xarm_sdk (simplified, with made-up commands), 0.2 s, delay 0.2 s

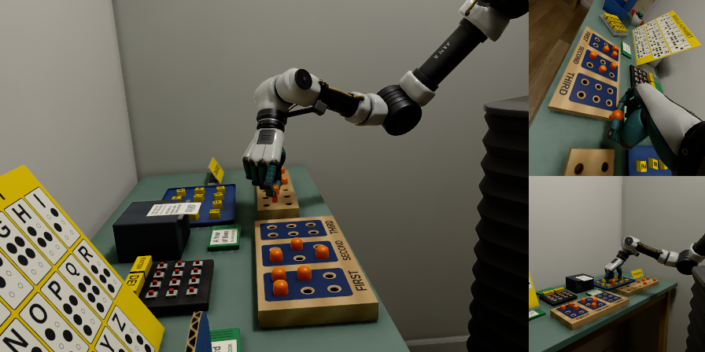R 501 -356 81, 0 0 -100, 74 68 0, 8, tips 18 30 106, 18 62 108, 6 44 65, -10 41 58, -22 41 52. Base. Camera 945 370 365, -49 -83 -27, -85 52 -6
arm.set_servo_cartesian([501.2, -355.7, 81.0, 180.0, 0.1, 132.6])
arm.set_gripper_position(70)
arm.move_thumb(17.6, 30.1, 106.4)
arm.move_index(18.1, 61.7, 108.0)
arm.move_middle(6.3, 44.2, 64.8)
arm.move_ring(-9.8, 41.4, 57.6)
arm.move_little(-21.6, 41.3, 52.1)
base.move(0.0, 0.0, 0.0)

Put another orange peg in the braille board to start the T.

arm.set_servo_cartesian([518.2, -272.9, 75.2, 180.0, 0.0, 134.9])
arm.set_gripper_position(0)
arm.move_thumb(18.0, 31.4, 105.0)
arm.move_index(19.0, 57.4, 106.3)
arm.move_middle(6.3, 44.4, 65.4)
arm.move_ring(-9.9, 40.8, 58.2)
arm.move_little(-21.3, 41.3, 52.1)
base.move(-0.1, 0.0, 0.0)
